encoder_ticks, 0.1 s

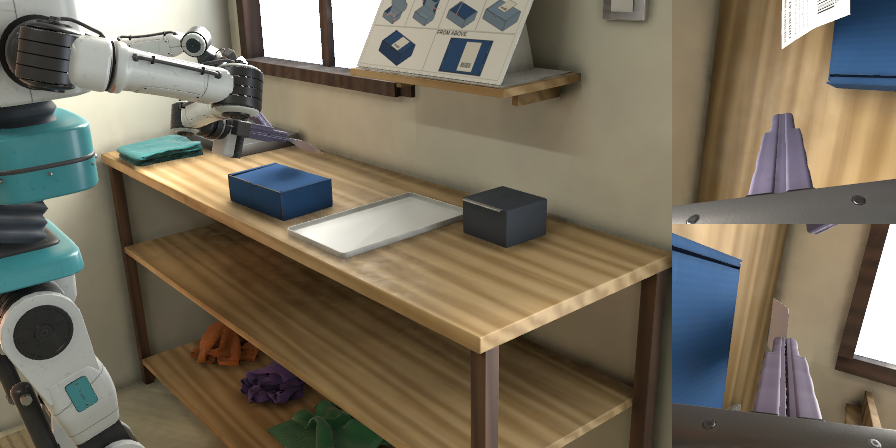R joints 73 7 -106 92 -1 -76 12, 603 69 949, 93 16 -34, 34 6 94, 0. L joints 70 45 -71 87 66 -62 -34, 643 215 945, 50 -22 -84, -85 -31 -43, 0. Torso joints 397. Base. Camera -256 -1481 1350, 51 79 -33, 83 -56 -6
2884,2123,847,3094,2042,1185,2184,0,2839,2562,1245,3042,2799,1345,1664,0,397,0,0,2048

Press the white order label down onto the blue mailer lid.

2883,2121,847,3089,2044,1188,2183,0,2838,2559,1244,3037,2800,1346,1662,0,397,-45,1,2015
